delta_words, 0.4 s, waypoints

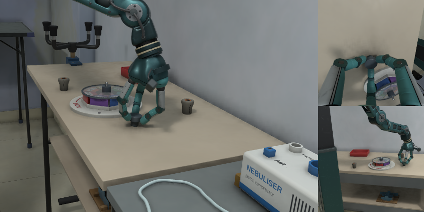R -41 309 861, -23 97 11, -88 -26 40, 28, tips 0 -22 152, 19 11 151, -19 11 151. Base. Camera 338, 2 31 95, 100 -5 0

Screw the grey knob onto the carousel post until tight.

R right 1 up 65 away 6 ccw 2 close 15t500511496i484492492m515491492 B500500500
